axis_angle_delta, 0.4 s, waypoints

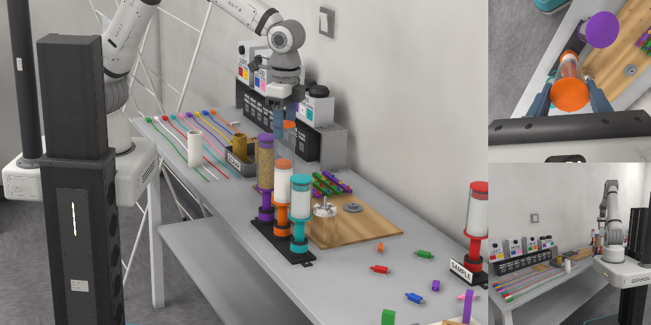R -133 -511 294, 0 0 -100, 94 -35 0, 52. Base. Camera -1940 -694 919, 92 14 -36, 15 -99 0

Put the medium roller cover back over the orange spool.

position: 0.0 0.0 -2.9; gripper: 5.0
base: 0.0 0.0 0.0
